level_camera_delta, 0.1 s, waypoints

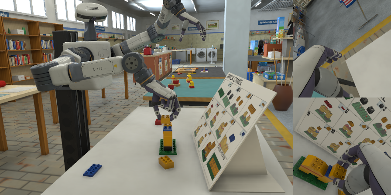R 57 250 806, -1 100 1, 99 1 -11, 25, tips 15 27 124, 24 67 125, 6 67 125, -10 42 56, -22 42 51. L 235 -25 1257, 0 100 0, -97 0 25, 96, tips 15 12 123, 21 -106 124, 4 -106 125, -13 -107 122, -28 -104 102. Base. Camera 383, -1 22 98, 100 4 0

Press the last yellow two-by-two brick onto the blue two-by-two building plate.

R510509500500499500486t504535486i498482494m499484493r500500500l501499501 L499500501 B500499500
